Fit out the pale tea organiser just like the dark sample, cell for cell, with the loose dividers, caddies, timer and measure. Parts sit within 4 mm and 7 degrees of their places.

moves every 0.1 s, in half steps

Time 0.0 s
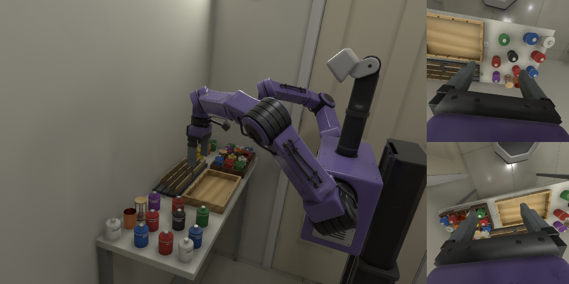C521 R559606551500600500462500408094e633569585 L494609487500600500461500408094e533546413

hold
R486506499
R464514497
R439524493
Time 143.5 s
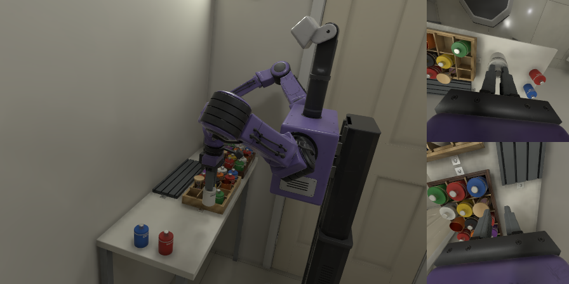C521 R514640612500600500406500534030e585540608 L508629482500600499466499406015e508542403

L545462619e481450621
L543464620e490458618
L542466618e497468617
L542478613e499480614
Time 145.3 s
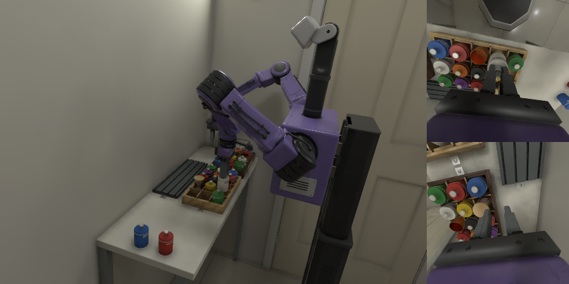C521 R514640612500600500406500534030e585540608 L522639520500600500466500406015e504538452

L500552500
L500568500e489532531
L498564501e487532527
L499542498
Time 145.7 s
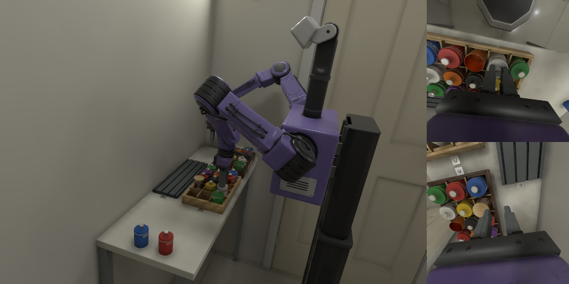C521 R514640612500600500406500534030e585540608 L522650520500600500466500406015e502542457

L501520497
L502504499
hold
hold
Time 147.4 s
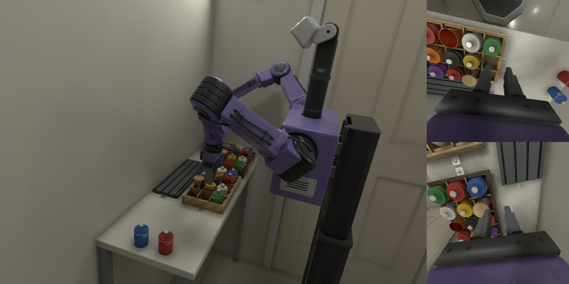C521 R514640612500600500406500534030e585540608 L506639503500600501466501406030e500540431

L409516401e501530395
L409516401e506534400
L408516399e511536406
L408516399e517538412
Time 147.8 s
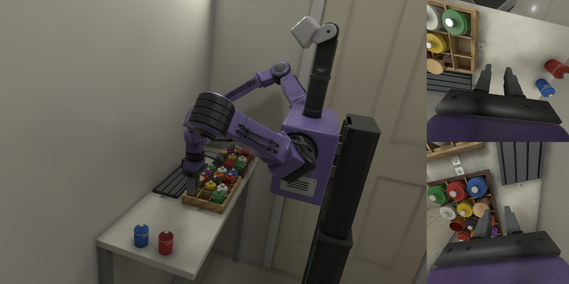C521 R514640612500600500406500534030e585540608 L489641486500600501466501406030e501546412

L408516399e519538420
L408514399e521538428
L406514400e519540438
L408516399
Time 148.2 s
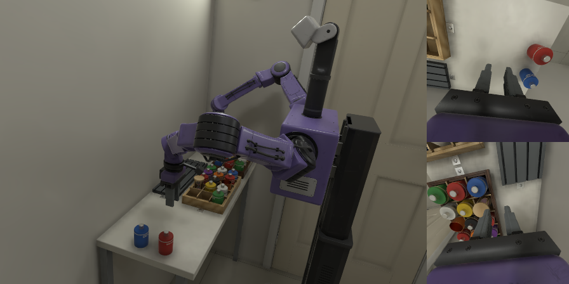C521 R514640612500600500406500534030e585540608 L473643468500600501466501406030e505553398

L409516401
L413516404
L424512416
L440510434e505522484
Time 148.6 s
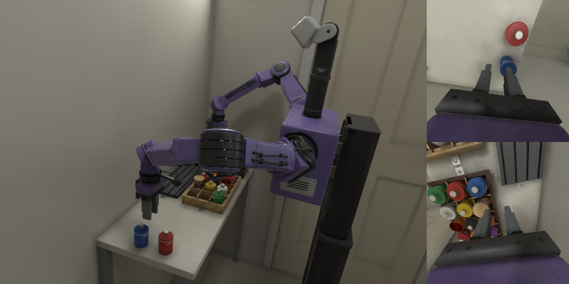C521 R514640612500600500406500534030e585540608 L457646452500600501466501406030e507558392

L463506461
hold
hold
hold
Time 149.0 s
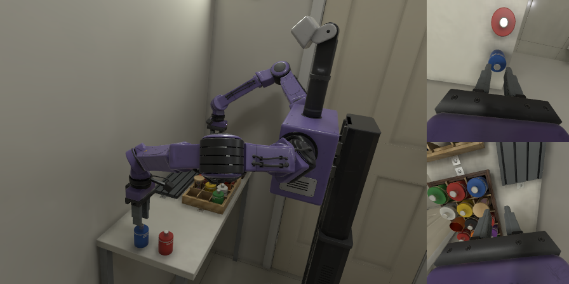C521 R514640612500600500406500534030e585540608 L453647447500600500466500406030e507560391

hold
hold
hold
L501526502
L502546504
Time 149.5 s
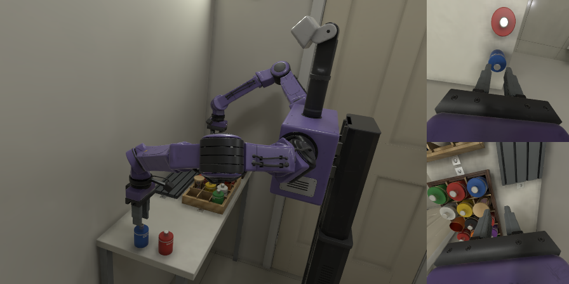C521 R514640612500600500406500534030e585540608 L453648447500600500466500406030e507561391

L503544501
hold
L500504500
hold
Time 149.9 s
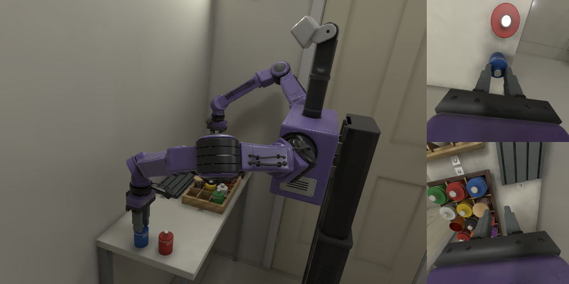C521 R514640612500600500406500534030e585540608 L453653447500600500466500406030e506562392

L501500502500500500479
L500500500
hold
hold
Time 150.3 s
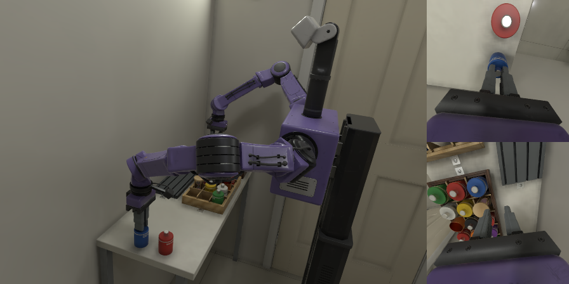C521 R514640612500600500406500534030e585540608 L453653447500600500466500406015e505562393

L501496502
L506472511
L514448526
L533444557e500472513
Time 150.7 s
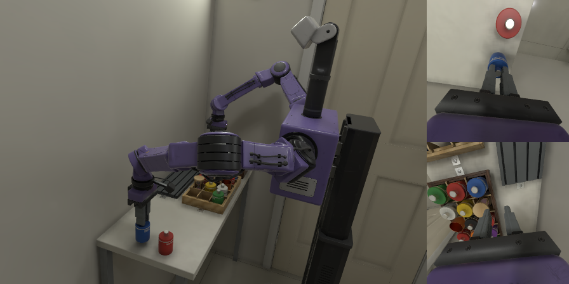C521 R514640612500600500406500534030e585540608 L454648450500600500466500406015e506560392

L550458589e487468534
L561472610e476466553
L564478616e474462566
L566482616e475464572
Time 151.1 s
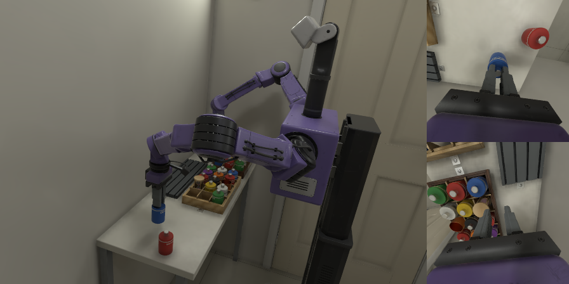C521 R514640612500600500406500534030e585540608 L465642469500600499466499406015e503553401

L567482616e476464578
L566482616e478466586
L566482616e483470591
L565484617e487474595
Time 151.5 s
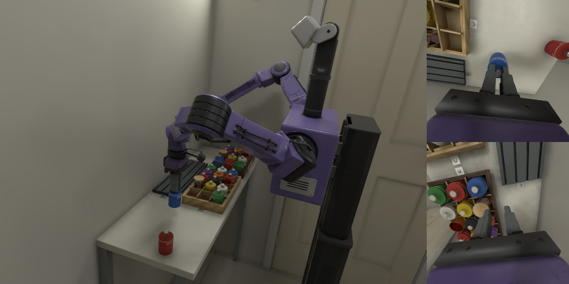C521 R514640612500600500406500534030e585540608 L477639490500600499466499406015e499547416

L565482617e491478598
L565482617e497478601
L562484612e502484598
L552498590e503494582
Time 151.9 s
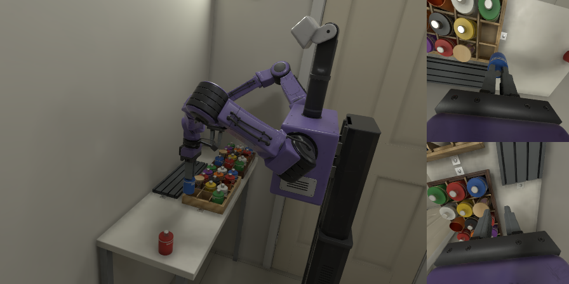C521 R514640612500600500406500534030e585540608 L488637510500600499466499406015e498543435

L537510564e501504561
L519514535
hold
hold
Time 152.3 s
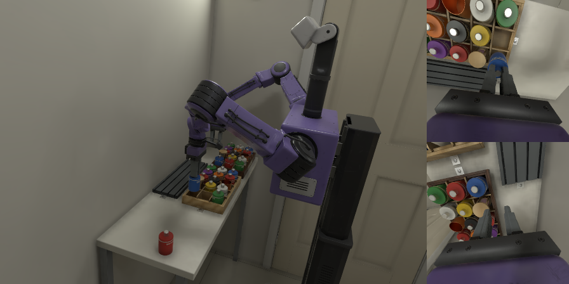C521 R514640612500600500406500534030e585540608 L492639517500600500466500406015e498544443

hold
hold
hold
hold
L499526498
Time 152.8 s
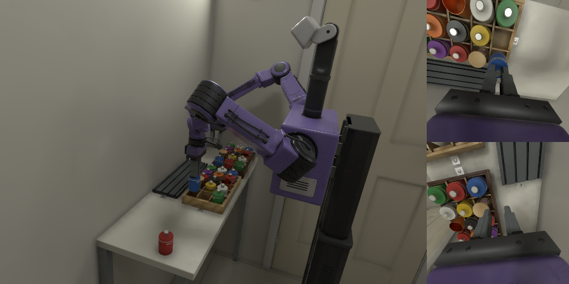C521 R514640612500600500406500534030e585540608 L492639517500600500466500406015e498544443

L499552498
L500568500e485532519
L500564500e486532516
L500542500
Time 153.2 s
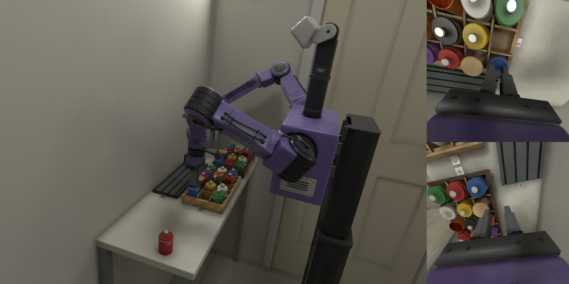C521 R514640612500600500406500534030e585540608 L492650517500600500466500406015e496548446

L500520500
hold
hold
hold
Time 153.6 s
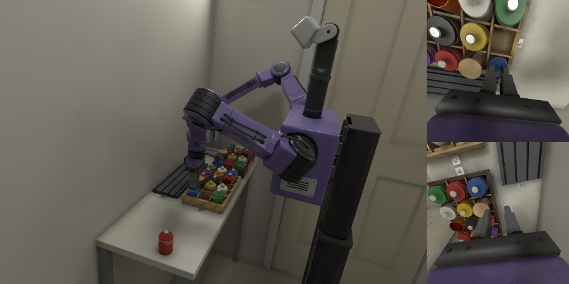C521 R514640612500600500406500534030e585540608 L492651517500600500466500406015e496550447

L500500500500500500515
hold
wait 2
L499496498
L500472496
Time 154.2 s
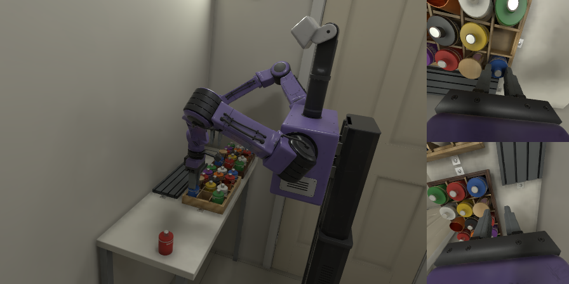C521 R514640612500600500406500534030e585540608 L492651517500600500466500406030e496549447

L498444492
L495418473e514460450
L489412449e517460425
L482434419e515472404
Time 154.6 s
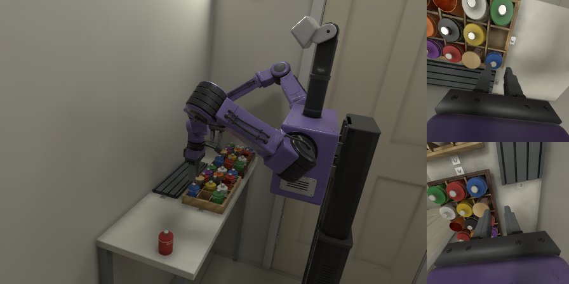C521 R514640612500600500406500534030e585540608 L491639512500600500466500406030e498543439

L476464395e515486392
L474496383e513504389
L472514379e516516390
L472524379e520526392
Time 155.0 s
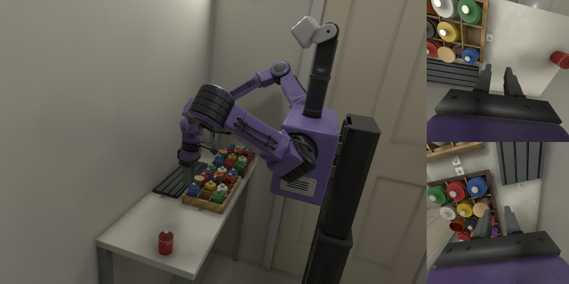C521 R514640612500600500406500534030e585540608 L486635493500600501466501406030e501543419

L472526379e525532394
L475528380e530538395
L475528380e538544396
L472528379e545552397
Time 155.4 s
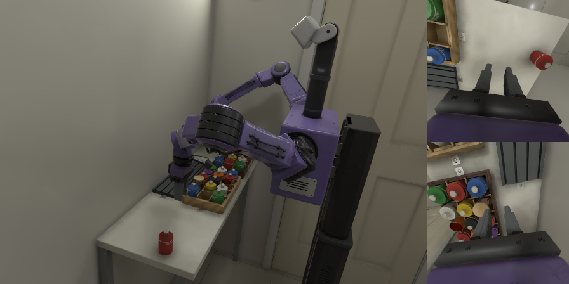C521 R514640612500600500406500534030e585540608 L481640471500600501466501406030e506549399

L472528379e551560400
L472526379e558568405
L475526384e561576415
L480524402
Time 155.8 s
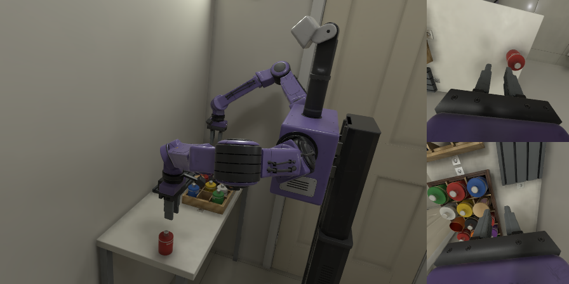C521 R514640612500600500406500534030e585540608 L476644450500600501466501406030e517562381

L485518424
L490512456
L496506480
hold
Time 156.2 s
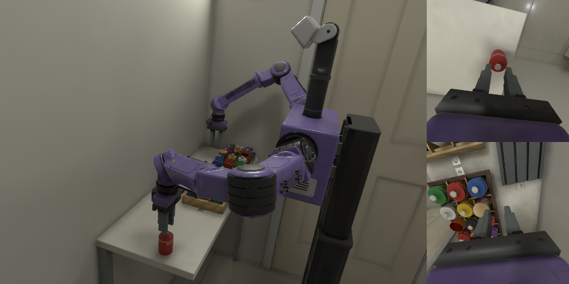C521 R514640612500600500406500534030e585540608 L474647440500600501466501406030e522570375

hold
hold
hold
hold
L500524500
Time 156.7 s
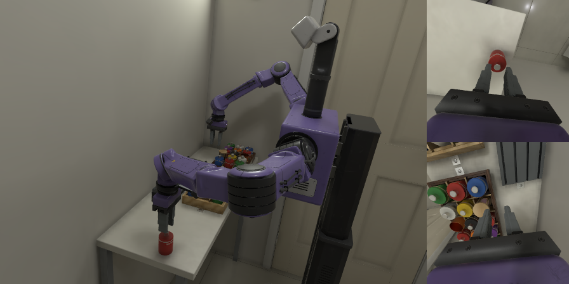C521 R514640612500600500406500534030e585540608 L474647440500600500466500406030e522570375

L501546502
L501544502
hold
hold
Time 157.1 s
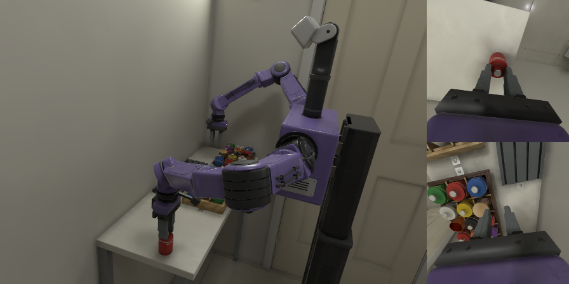C521 R514640612500600500406500534030e585540608 L474653440500600500466500406030e520569377

hold
L500500500500500500479
L500500500
hold
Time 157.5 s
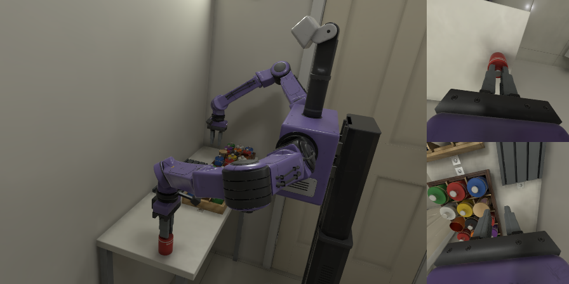C521 R514640612500600500406500534030e585540608 L474653440500600500466500406015e520569377

hold
L500496500
L504472507
L509448520
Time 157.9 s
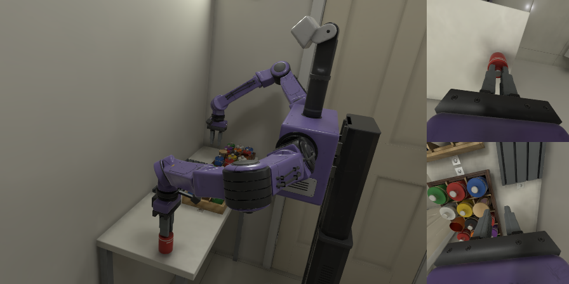C521 R514640612500600500406500534030e585540608 L474651441500600500466500406015e520569377

L522436550
L534438577e471438538
L543448597e459424558
L546454607e456424571
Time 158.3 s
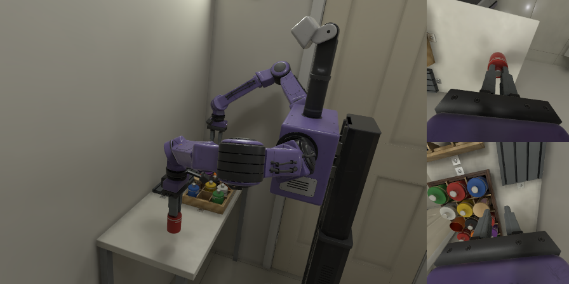C521 R514640612500600500406500534030e585540608 L480640455500600499466499406015e516559382

L547458609e456426580
L547456609e462432586
L547456609e468436589
L548458611e475442593
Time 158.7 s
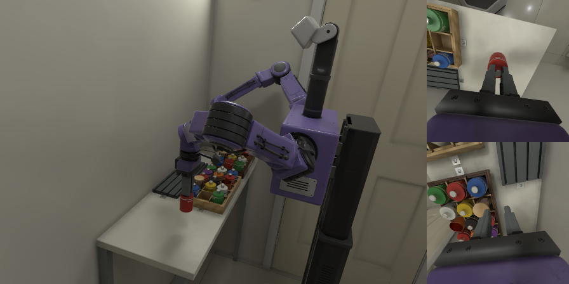C521 R514640612500600500406500534030e585540608 L488632474500600499466499406015e509545398

L548458611e480448594
L548458611e485452596
L547458609e490458596
L547466609e494466599
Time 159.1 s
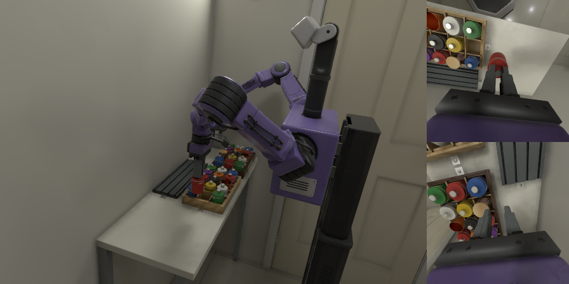C521 R514640612500600500406500534030e585540608 L497625494500600499466499406015e506536416

L545486605e492478600
L542512596e489492599
L531542574e484508585
L520566550e480520569
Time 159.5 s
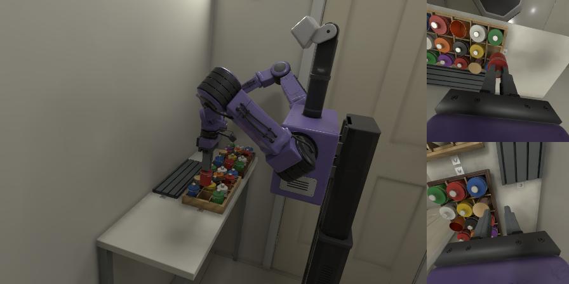C521 R515640612500600500406500534030e585540608 L504628509500600499466499406015e505534434

L511572528e481526549
L507564512e484524534
L502540504
L500518500
